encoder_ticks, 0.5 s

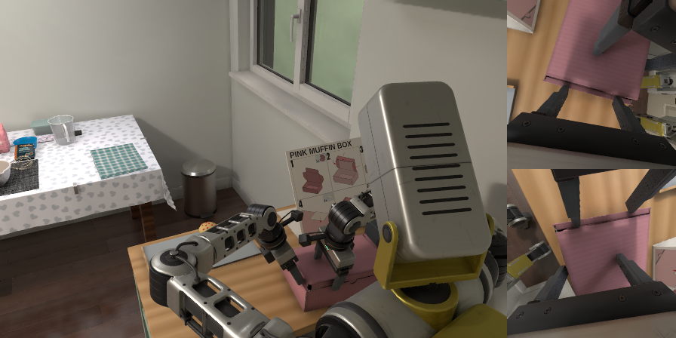R joints 91 45 -97 131 73 -87 11, 359 -144 970, 22 -6 -97, 94 -23 23, 91. L joints 88 15 -97 88 104 -61 -35, 420 -76 965, -11 -42 -90, -97 24 1, 81. Torso joints 448. Base. Camera -185 471 1711, 72 -50 -48, -57 -82 0
3080,2557,940,3537,2876,1059,2174,91,3053,2215,945,3045,3231,1350,1647,81,448,0,0,2048

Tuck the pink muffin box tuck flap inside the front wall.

3097,2562,925,3579,2846,1055,2196,71,3043,2211,926,3049,3200,1374,1671,81,449,0,0,2048
